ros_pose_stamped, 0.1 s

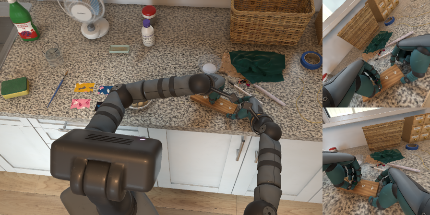R 577 137 17, -25 66 -71, 94 35 0, 28, tips 15 17 124, 16 76 126, 6 45 63, -10 43 56, -22 41 51. L 550 205 36, 0 0 -100, -93 -37 0, 15, tips 15 -32 124, 21 -61 125, 4 -63 125, -12 -57 122, -28 -58 109. Camera 31 -244 1015, 30 46 -84, 79 -61 -6
right_pose: {position: {x: 0.5772, y: 0.1375, z: 0.0166}, orientation: {x: -0.526, y: -0.760, z: -0.217, w: 0.314}}
right_gripper: {position: 0.0284}
right_thumb: {thumb_x: 0.0151, thumb_y: 0.0171, thumb_z: 0.1243}
right_index: {index_x: 0.0155, index_y: 0.0763, index_z: 0.1256}
right_middle: {middle_x: 0.0062, middle_y: 0.0447, middle_z: 0.0627}
right_ring: {ring_x: -0.0102, ring_y: 0.0433, ring_z: 0.0559}
right_little: {little_x: -0.0218, little_y: 0.0414, little_z: 0.0510}
left_pose: {position: {x: 0.5496, y: 0.2048, z: 0.0356}, orientation: {x: 0.827, y: -0.562, z: 0.001, w: 0.000}}
left_gripper: {position: 0.0149}
left_thumb: {thumb_x: 0.0151, thumb_y: -0.0320, thumb_z: 0.1244}
left_index: {index_x: 0.0213, index_y: -0.0612, index_z: 0.1254}
left_middle: {middle_x: 0.0042, middle_y: -0.0625, middle_z: 0.1251}
left_ring: {ring_x: -0.0122, ring_y: -0.0566, ring_z: 0.1216}
left_little: {little_x: -0.0278, little_y: -0.0582, little_z: 0.1094}

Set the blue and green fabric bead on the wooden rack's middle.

right_pose: {position: {x: 0.5772, y: 0.1374, z: 0.0165}, orientation: {x: -0.526, y: -0.760, z: -0.217, w: 0.314}}
right_gripper: {position: 0.0135}
right_thumb: {thumb_x: 0.0170, thumb_y: 0.0376, thumb_z: 0.1203}
right_index: {index_x: 0.0174, index_y: 0.0562, index_z: 0.1215}
right_middle: {middle_x: 0.0063, middle_y: 0.0447, middle_z: 0.0630}
right_ring: {ring_x: -0.0103, ring_y: 0.0430, ring_z: 0.0557}
right_little: {little_x: -0.0212, little_y: 0.0407, little_z: 0.0516}
left_pose: {position: {x: 0.5500, y: 0.2052, z: 0.0326}, orientation: {x: 0.827, y: -0.562, z: 0.001, w: 0.000}}
left_gripper: {position: 0.0122}
left_thumb: {thumb_x: 0.0151, thumb_y: -0.0325, thumb_z: 0.1244}
left_ring: {ring_x: -0.0122, ring_y: -0.0570, ring_z: 0.1217}
left_little: {little_x: -0.0277, little_y: -0.0582, little_z: 0.1094}
